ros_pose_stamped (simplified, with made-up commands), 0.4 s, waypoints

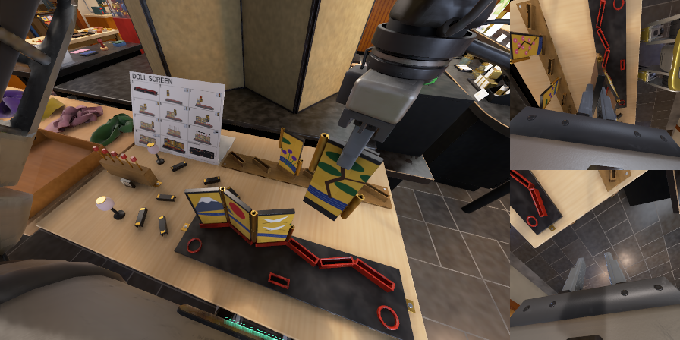R 389 -431 262, 0 0 -100, 94 -35 0, 36. L 335 -64 328, 1 1 -100, -91 42 0, 9. Base. Head 16 48. Camera 116 22 506, 64 18 -74, 28 -96 0
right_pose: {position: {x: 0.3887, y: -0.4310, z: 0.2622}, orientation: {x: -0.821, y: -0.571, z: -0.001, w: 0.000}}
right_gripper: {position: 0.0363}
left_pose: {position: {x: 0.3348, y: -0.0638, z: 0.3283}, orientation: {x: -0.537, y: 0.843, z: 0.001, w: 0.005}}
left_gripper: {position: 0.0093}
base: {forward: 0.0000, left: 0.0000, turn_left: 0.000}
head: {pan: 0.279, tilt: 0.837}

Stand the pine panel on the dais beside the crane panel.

right_pose: {position: {x: 0.3888, y: -0.4310, z: 0.2621}, orientation: {x: -0.821, y: -0.571, z: -0.001, w: 0.000}}
left_pose: {position: {x: 0.2870, y: -0.0630, z: 0.3029}, orientation: {x: -0.541, y: 0.841, z: 0.002, w: 0.000}}
left_gripper: {position: 0.0003}
base: {forward: -0.0003, left: 0.0000, turn_left: 0.000}
